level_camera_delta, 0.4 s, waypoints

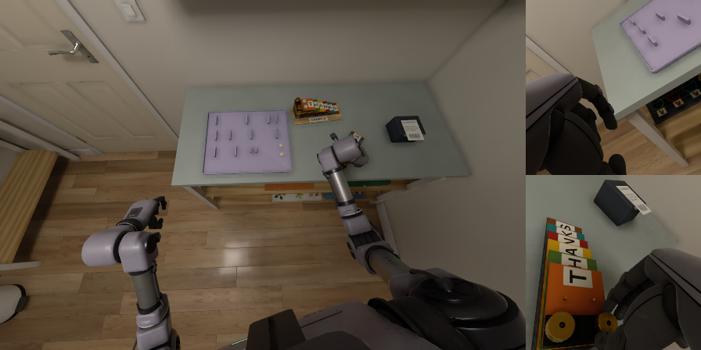R 373 703 337, 0 100 0, 95 0 32, 21, tips 15 28 124, 22 63 126, 5 64 125, -12 42 56, -28 40 51. L -359 638 95, 0 100 0, 15 0 -99, 15, tips 15 -25 109, 23 -67 109, 5 -43 74, -11 -40 66, -27 -38 59. Base. Head -17 69. Camera 784, 0 93 36, 100 0 0

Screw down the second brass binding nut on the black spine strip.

R500492501500435500510t500496500i501508500m500505500r500499506l500499505 L500500500500500500501t500500500i501500500m500500500r500500500l500500500 B500500500 E501500
